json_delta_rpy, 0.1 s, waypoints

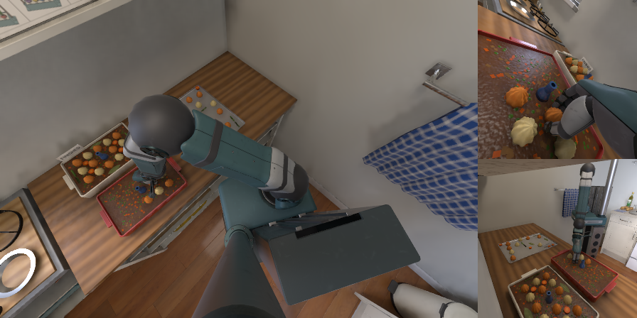R 266 516 51, -1 2 -100, 42 91 1, 29, tips 16 24 124, 21 69 125, 4 68 125. Base. Camera -6 159 790, 35 -9 -93, -25 -97 0

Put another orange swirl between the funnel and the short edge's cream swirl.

{"arm": {"position": {"x": 0.3, "y": -0.1, "z": -0.4}, "rotation": {"roll": 0.1, "pitch": -0.1, "yaw": -0.1}, "grip": 0.38, "thumb": {"thumb_x": -0.1, "thumb_y": -4.2, "thumb_z": 0.2}, "index": {"index_x": 0.2, "index_y": 3.8, "index_z": 0.1}, "middle": {"middle_x": 0.0, "middle_y": 4.4, "middle_z": 0.2}}}
